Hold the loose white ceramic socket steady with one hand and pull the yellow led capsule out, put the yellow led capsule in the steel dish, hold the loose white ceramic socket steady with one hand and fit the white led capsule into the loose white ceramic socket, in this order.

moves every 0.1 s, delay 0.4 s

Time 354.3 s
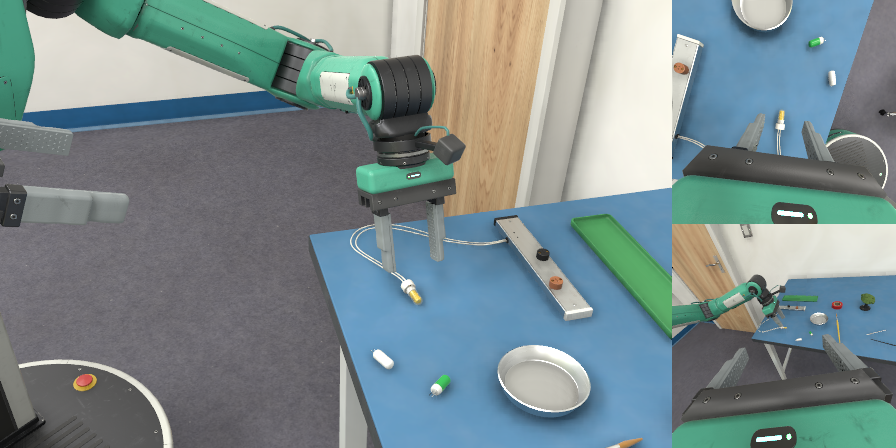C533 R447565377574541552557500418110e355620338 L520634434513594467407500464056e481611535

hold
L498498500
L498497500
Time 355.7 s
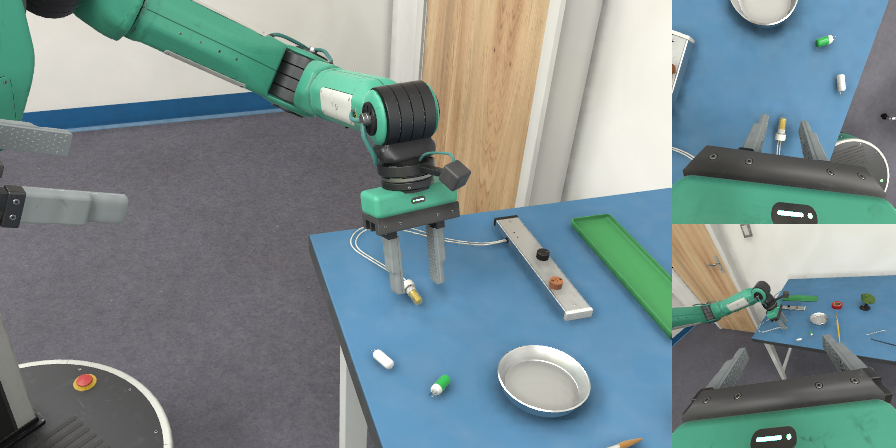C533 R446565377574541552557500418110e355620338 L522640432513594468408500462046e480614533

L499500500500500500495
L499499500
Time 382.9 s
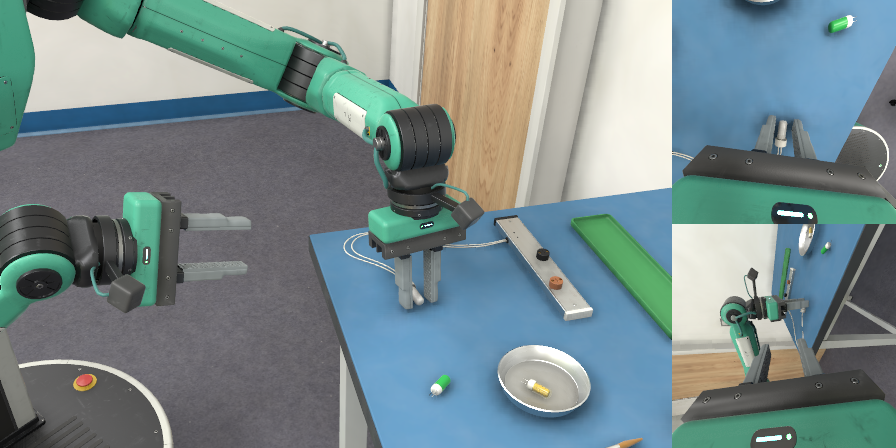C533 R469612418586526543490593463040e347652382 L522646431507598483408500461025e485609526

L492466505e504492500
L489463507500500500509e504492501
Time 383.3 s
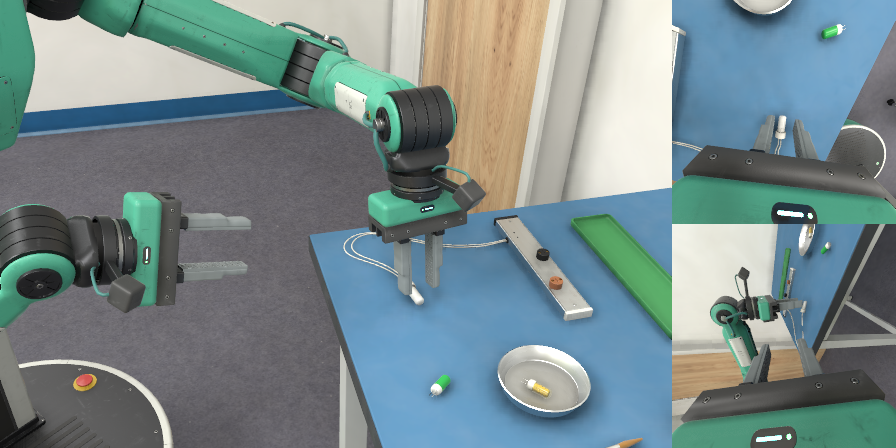C533 R469612418586526543490593463040e347652382 L522639432507598483408500461028e486606526

L490473506e506483504
R499499499 L493484504501500500500e505487503
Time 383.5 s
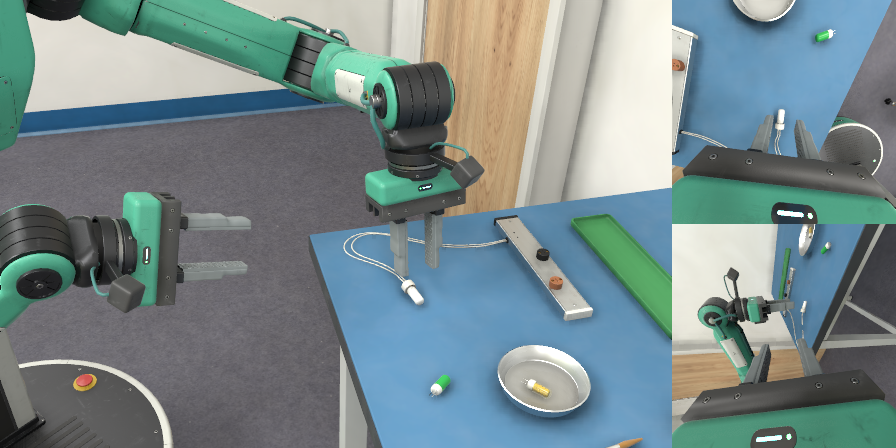C533 R469612418586526543490593463040e347652382 L520631433507598483408500461032e487604526

L497493501
hold
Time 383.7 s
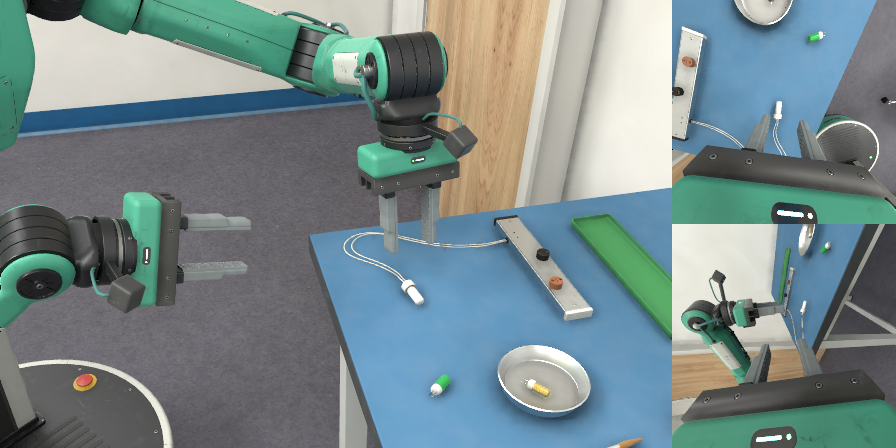C533 R469612418586526543490593463040e347652382 L518623435507598483408500461041e488602527

hold
L498499500
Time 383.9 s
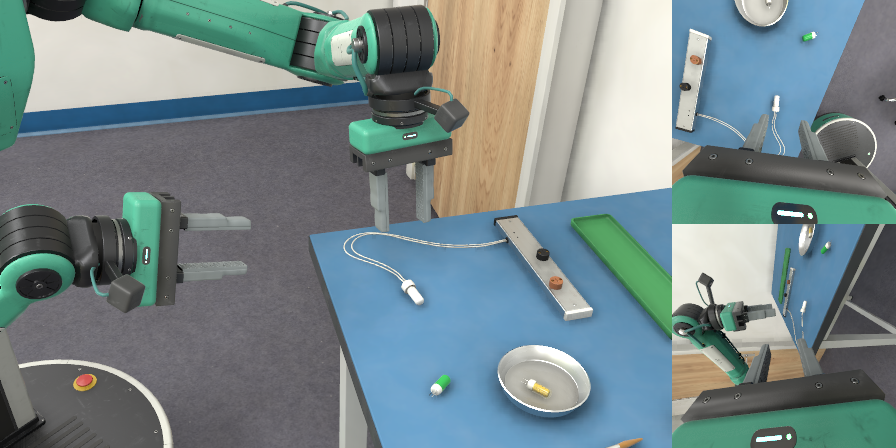C533 R469612418586526543490593463040e347652382 L516617436507598483408500462045e489598529

hold
hold
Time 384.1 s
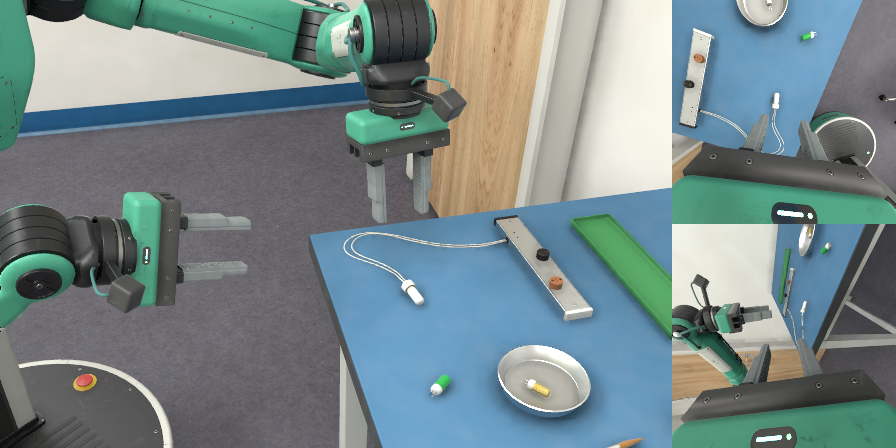C533 R469612418586526543490593463040e347653382 L515616436508598483408501461045e490596529

L498499500
hold
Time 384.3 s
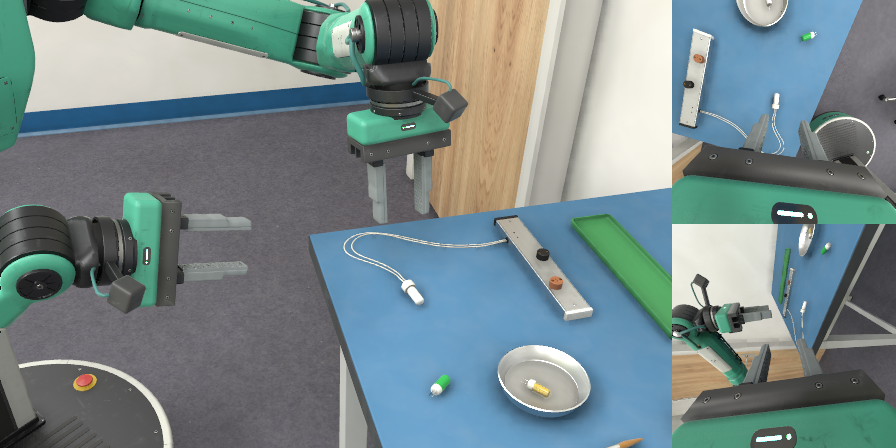C533 R469612417586526543490593463040e347653382 L515616436507598483408500461045e490596529

hold
hold
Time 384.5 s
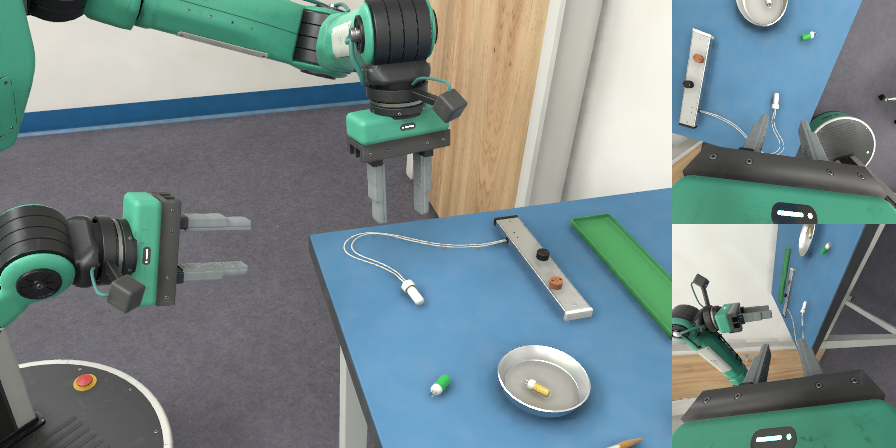C533 R469612418586526543490593463040e347653382 L515616436507598483408500461045e490596529

hold
hold
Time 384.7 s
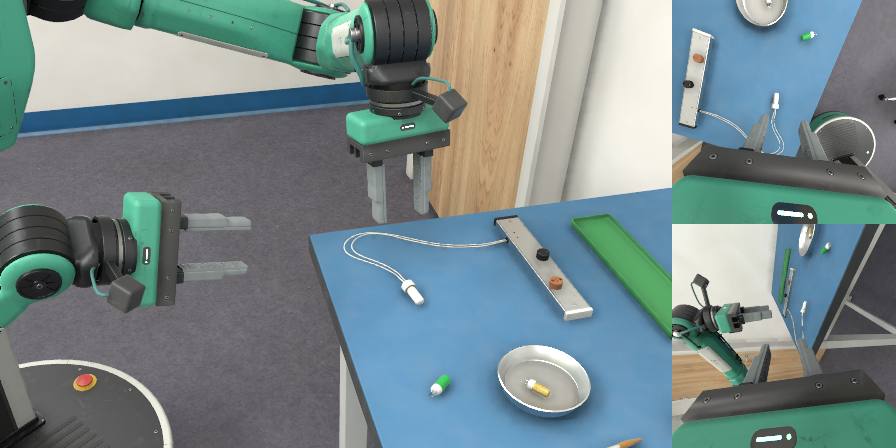C533 R469612418586526543490593463040e347653382 L515616436507598483408500461045e490596529

hold
hold
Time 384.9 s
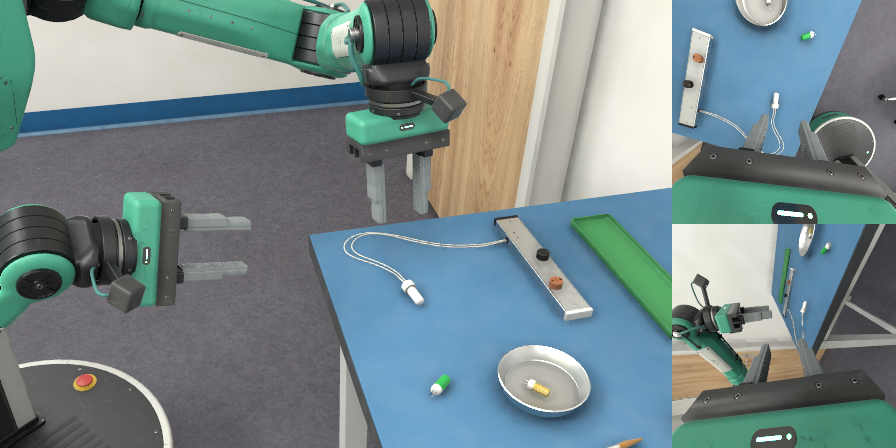C533 R469612418586526543490593463040e347653382 L515616436507598483408500461045e490596529

done
